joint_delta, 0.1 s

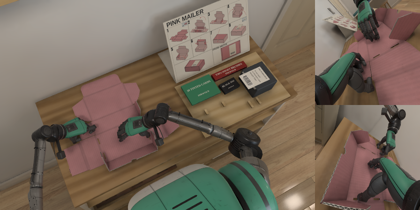R joints 43 36 -47 106 63 -65 -22, 465 -32 814, 3 4 -100, 35 94 5, 96, tips 14 -10 122, 21 105 124, 7 102 125, -12 107 122, -28 105 102. L joints 63 37 -58 66 104 -68 -73, 570 149 801, 2 -14 -99, -9 99 -14, 25, tips 16 -19 107, 16 -74 107, 7 -44 74, -10 -40 66, -21 -39 59. Torso joints 227. Base. Camera 38 93 2004, 39 -21 -90, -46 -89 1

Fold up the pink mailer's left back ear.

R503490485471499489488488t496503500i500500500m499494503r500500500l500500500 L504488497493495503505499t500500500i501500500m500500499r500500499l500499500 T499 B500500500
